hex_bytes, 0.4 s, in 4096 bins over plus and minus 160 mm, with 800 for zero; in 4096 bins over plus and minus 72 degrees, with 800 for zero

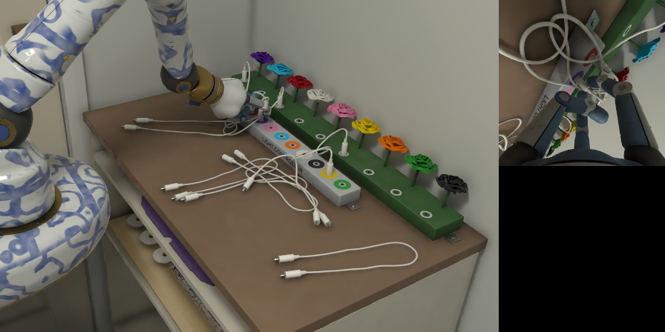R 44 684 1256, 65 59 49, 47 -81 35, 26, tips 0 28 102, 15 9 146, -15 9 146. Base. Camera 1585, 2 55 83, 100 -4 0

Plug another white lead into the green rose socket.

80A837749800800800D27800800800800800800800800800800800800
